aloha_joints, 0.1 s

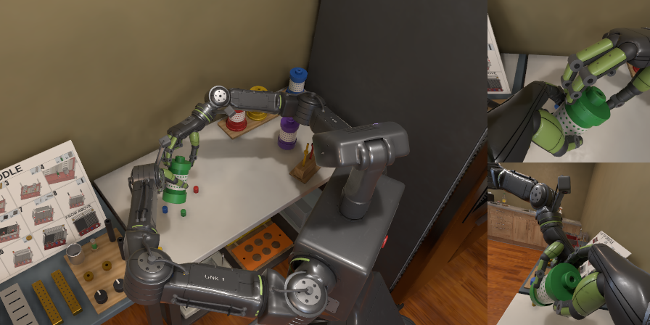R joints 72 41 -63 85 125 -52 -25, 525 -49 1092, -18 60 -78, 52 73 45, 61, tips 14 9 124, 24 86 125, 6 86 125, -10 42 56, -22 42 51. L joints 104 29 -107 88 112 -46 60, 515 -13 1047, -41 -54 -73, -91 19 37, 51, tips 14 -14 124, 24 -79 125, 7 -81 125, -10 -43 56, -22 -42 51. Torso joints 442. Base. Camera -28 694 2148, 28 -60 -75, -88 -48 5
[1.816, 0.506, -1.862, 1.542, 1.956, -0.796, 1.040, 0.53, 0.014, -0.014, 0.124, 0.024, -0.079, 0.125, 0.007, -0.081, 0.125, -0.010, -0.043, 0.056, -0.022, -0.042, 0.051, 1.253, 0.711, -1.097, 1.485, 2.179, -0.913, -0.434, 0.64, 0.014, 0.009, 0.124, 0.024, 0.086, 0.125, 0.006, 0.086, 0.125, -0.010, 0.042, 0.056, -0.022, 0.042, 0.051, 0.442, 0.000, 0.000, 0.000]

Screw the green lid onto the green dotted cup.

[1.932, 0.504, -1.992, 1.684, 1.718, -0.659, 1.382, 0.38, 0.023, -0.073, 0.095, 0.021, -0.048, 0.116, 0.005, -0.049, 0.113, -0.010, -0.043, 0.056, -0.021, -0.041, 0.051, 1.391, 0.796, -1.291, 1.644, 1.974, -0.720, 0.116, 0.49, 0.017, 0.040, 0.119, 0.023, 0.071, 0.124, 0.006, 0.070, 0.122, -0.011, 0.042, 0.056, -0.022, 0.042, 0.051, 0.441, 0.000, 0.000, 0.000]
